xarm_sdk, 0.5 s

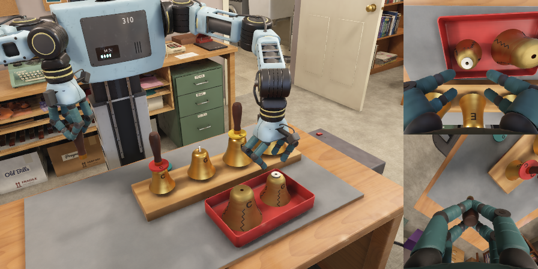R 355 -197 249, 0 0 -100, 73 69 0, 0, tips 20 -3 129, 19 6 130, -19 4 130, -19 -5 130. L 571 232 120, -1 -1 -100, -1 -100 1, 46, tips 19 31 115, 19 -31 115, -19 -31 115, -19 31 115. Base. Camera 1104 -212 599, -79 37 -49, 46 88 -6
right.set_servo_cartesian([355.4, -197.2, 249.0, -179.8, 0.0, 133.3])
right.set_gripper_position(0)
right.move_thumb(19.8, -3.2, 129.1)
right.move_index(18.6, 5.7, 130.2)
right.move_middle(-18.6, 3.9, 129.8)
right.move_ring(-18.6, -5.1, 129.9)
left.set_servo_cartesian([570.8, 232.4, 120.2, 179.6, 0.5, -0.3])
left.set_gripper_position(349)
left.move_thumb(18.6, 31.2, 114.9)
left.move_index(18.6, -30.9, 115.1)
left.move_middle(-18.6, -30.9, 115.1)
left.move_ring(-18.6, 31.1, 115.0)
base.move(0.0, 0.0, 0.0)

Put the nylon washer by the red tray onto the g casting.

right.set_servo_cartesian([355.3, -197.6, 249.0, -179.8, 0.0, 133.3])
right.set_gripper_position(3)
right.move_thumb(19.0, 25.9, 107.2)
right.move_index(18.6, -36.2, 90.6)
right.move_middle(-18.6, -37.5, 90.5)
right.move_ring(-18.6, 36.7, 91.4)
left.set_servo_cartesian([573.9, 238.7, 110.2, 180.0, 0.1, -0.4])
left.set_gripper_position(308)
left.move_thumb(18.6, 26.2, 110.9)
left.move_index(18.6, -25.9, 111.1)
left.move_middle(-18.6, -25.9, 111.1)
left.move_ring(-18.6, 26.1, 111.0)
